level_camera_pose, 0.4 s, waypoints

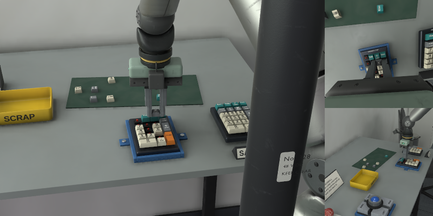R -14 588 974, 0 100 0, 100 0 5, 18. Camera 647, 0 51 86, 100 0 0
R497647493500600500600500505018

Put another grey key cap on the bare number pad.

R497649491500600500599500517014
